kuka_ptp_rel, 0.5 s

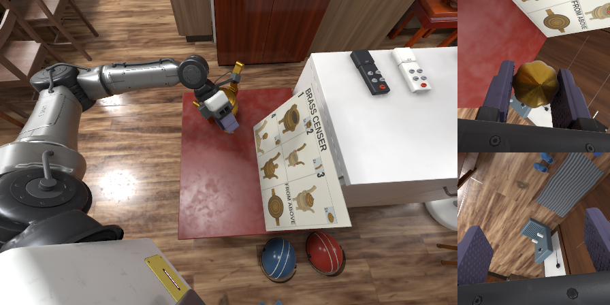R joints 23 122 -14 125 121 -83 23, 305 -457 468, 0 0 -100, 0 -100 0, 94. L joints 35 66 -44 118 104 -65 28, 415 244 237, 0 -70 -72, -15 -71 69, 39. Torso joints 418. Base. Head 44 68. Camera 201 40 743, 27 26 -93, 69 -72 0

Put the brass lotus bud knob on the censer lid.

L: PTP_REL {A1 3.56, A2 -2.13, A3 5.59, A4 -19.34, A5 4.17, A6 -13.25, A7 -49.68}
L: GRIP(29.7)
